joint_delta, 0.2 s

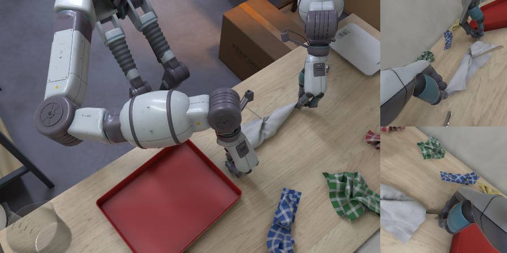R joints 114 38 -69 96 66 -92 51, 809 -127 877, -29 -1 -96, 96 3 -29, 0, tips 24 48 152, 30 66 155, 6 59 151. L joints 107 54 -62 109 69 -70 23, 780 192 889, 0 0 -100, -87 49 0, 0, tips 22 -54 152, 32 -68 156, 7 -54 151. Torso joints 280. Base. Camera 1069 -467 1790, -41 29 -87, 58 82 0

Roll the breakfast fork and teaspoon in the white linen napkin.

R498505501507494507497500t489527487i499471486m500497498 L500503501501501500497500t503470486i497530487m500504497 B500500500
